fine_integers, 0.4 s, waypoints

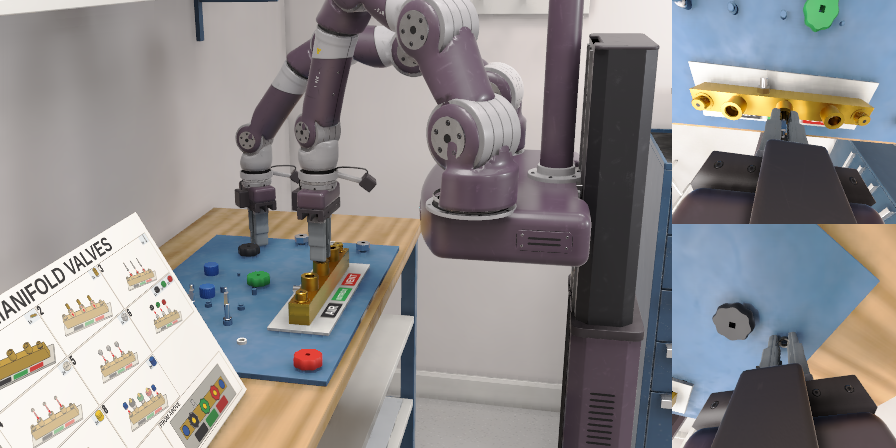R 551 -261 25, 0 0 -100, 66 -75 0, 15. L 343 -2 97, 0 0 -100, -8 -100 0, 13. Base. Camera -32 1356 590, 23 -93 -30, -97 -24 -2
55084,-26111,2471,-29392,-11060,-52,1469,34260,-188,9660,-31387,1228,-26,1278,0,0,0

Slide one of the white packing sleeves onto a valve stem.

55084,-26110,2473,-29411,-11067,-60,1080,34268,-207,10004,-31368,1200,-29,2042,19,25,1
